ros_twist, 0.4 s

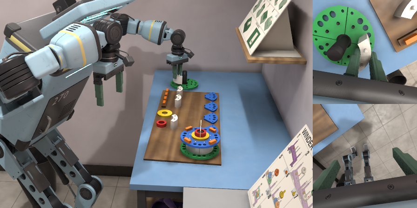R 410 -175 313, 0 0 -100, 0 -100 0, 110. L 305 680 68, 0 -1 -100, -48 -88 1, 20. Base. Camera 1046 -1215 841, -38 83 -42, 91 41 0

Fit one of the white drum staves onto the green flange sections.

right_twist: {linear: {x: 0.000, y: 0.000, z: 0.000}, angular: {x: 0.00, y: 0.00, z: 0.00}}
right_gripper: {position: 0.110}
left_twist: {linear: {x: 0.005, y: 0.012, z: -0.007}, angular: {x: 0.01, y: -0.02, z: -0.02}}
left_gripper: {position: 0.012}
cmd_vel: {linear: {x: 0.000, y: 0.000}, angular: {z: 0.000}}
